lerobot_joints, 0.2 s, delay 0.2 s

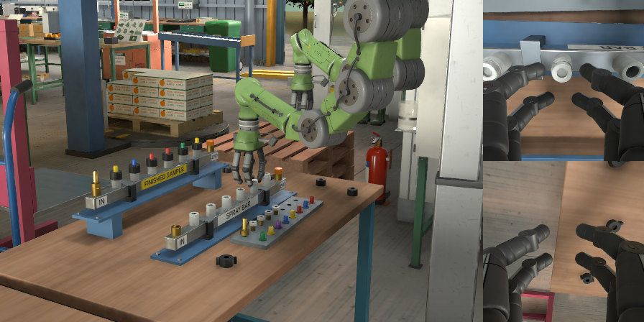R joints 40 -4 76 38 125 141 -5, 433 -496 204, 0 0 -100, 0 100 0, 28, tips 18 -22 147, 18 21 147, -18 21 147, -18 -21 147. L joints -33 10 28 67 131 134 64, 470 -59 94, 0 0 -100, 17 99 0, 36, tips 19 24 146, 18 -28 146, -18 -18 145, -18 18 145. Torso joints 789. Base. Camera -148 1669 633, 34 -91 -26, -94 -35 0
{"right_j1.pos": 40.2, "right_j2.pos": -4.0, "right_j3.pos": 75.6, "right_j4.pos": 38.1, "right_j5.pos": 125.3, "right_j6.pos": 141.0, "right_j7.pos": -4.9, "right_grip.pos": 22, "right_thumb_x.pos": 18.4, "right_thumb_y.pos": -22.0, "right_thumb_z.pos": 146.8, "right_index_x.pos": 18.4, "right_index_y.pos": 21.5, "right_index_z.pos": 146.6, "right_middle_x.pos": -18.4, "right_middle_y.pos": 21.5, "right_middle_z.pos": 146.6, "right_ring_x.pos": -18.4, "right_ring_y.pos": -21.5, "right_ring_z.pos": 146.6, "left_j1.pos": -33.3, "left_j2.pos": 10.0, "left_j3.pos": 28.0, "left_j4.pos": 67.4, "left_j5.pos": 130.6, "left_j6.pos": 133.5, "left_j7.pos": 64.3, "left_grip.pos": 29, "left_thumb_x.pos": 18.8, "left_thumb_y.pos": 24.4, "left_thumb_z.pos": 146.2, "left_index_x.pos": 18.4, "left_index_y.pos": -27.6, "left_index_z.pos": 146.5, "left_middle_x.pos": -18.4, "left_middle_y.pos": -18.1, "left_middle_z.pos": 145.3, "left_ring_x.pos": -18.4, "left_ring_y.pos": 18.0, "left_ring_z.pos": 145.3, "t1.pos": 789.2, "forward.pos": 0.0, "left.pos": 0.0, "turn_left.pos": 0.0}

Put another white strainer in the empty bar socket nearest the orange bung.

{"right_j1.pos": 40.2, "right_j2.pos": -4.1, "right_j3.pos": 75.6, "right_j4.pos": 38.1, "right_j5.pos": 125.3, "right_j6.pos": 141.0, "right_j7.pos": -4.9, "right_grip.pos": 22, "right_thumb_x.pos": 18.4, "right_thumb_y.pos": -22.0, "right_thumb_z.pos": 147.2, "right_index_x.pos": 18.4, "right_index_y.pos": 21.5, "right_index_z.pos": 146.7, "right_middle_x.pos": -18.4, "right_middle_y.pos": 21.5, "right_middle_z.pos": 146.7, "right_ring_x.pos": -18.4, "right_ring_y.pos": -21.5, "right_ring_z.pos": 146.7, "left_j1.pos": -33.4, "left_j2.pos": 9.5, "left_j3.pos": 29.7, "left_j4.pos": 67.6, "left_j5.pos": 129.0, "left_j6.pos": 135.8, "left_j7.pos": 62.7, "left_grip.pos": 30, "left_thumb_x.pos": 18.8, "left_thumb_y.pos": 27.6, "left_thumb_z.pos": 146.1, "left_index_x.pos": 18.4, "left_index_y.pos": -27.7, "left_index_z.pos": 146.5, "left_middle_x.pos": -18.4, "left_middle_y.pos": -26.2, "left_middle_z.pos": 146.2, "left_ring_x.pos": -18.4, "left_ring_y.pos": 26.2, "left_ring_z.pos": 146.2, "t1.pos": 789.3, "forward.pos": 0.1, "left.pos": 0.0, "turn_left.pos": 0.0}
